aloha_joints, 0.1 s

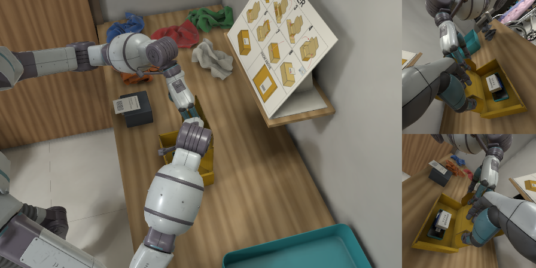R joints 77 36 -43 110 73 -75 -27, 696 -38 182, 19 5 -98, 19 98 9, 43, tips 21 25 153, 30 88 155, 6 87 155. L joints 73 41 -39 112 75 -75 -28, 694 93 181, 19 -5 -98, -23 97 -9, 42, tips 22 -25 153, 30 -88 155, 6 -88 154. Torso joints 441. Base. Camera 501 -813 1239, 16 61 -78, 96 -26 0
[1.280, 0.711, -0.674, 1.950, 1.314, -1.310, -0.497, 0.36, 0.022, -0.025, 0.153, 0.030, -0.088, 0.155, 0.006, -0.088, 0.154, 1.337, 0.627, -0.749, 1.924, 1.278, -1.314, -0.468, 0.36, 0.021, 0.025, 0.153, 0.030, 0.088, 0.155, 0.006, 0.087, 0.155, 0.441, 0.000, 0.000, 0.000]

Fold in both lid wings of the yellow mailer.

[1.282, 0.710, -0.676, 1.950, 1.312, -1.312, -0.496, 0.32, 0.022, -0.030, 0.153, 0.030, -0.089, 0.155, 0.006, -0.090, 0.155, 1.340, 0.625, -0.751, 1.926, 1.277, -1.317, -0.467, 0.32, 0.022, 0.029, 0.153, 0.030, 0.088, 0.155, 0.006, 0.088, 0.155, 0.441, 0.000, 0.000, 0.000]
